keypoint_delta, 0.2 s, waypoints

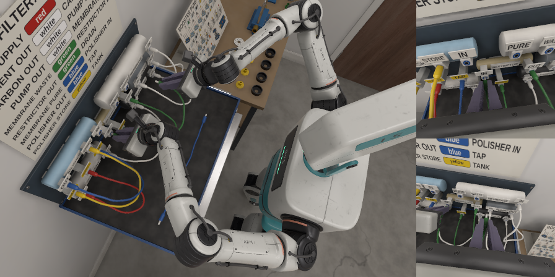R -66 779 505, -66 71 25, 36 0 93, 12. L -220 884 355, -66 71 25, 36 0 93, 12. Base. Camera 1030, 9 92 37, 100 -10 0

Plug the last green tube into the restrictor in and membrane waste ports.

R500500501503501510495501488 L482502503491494491500494513 B500500500
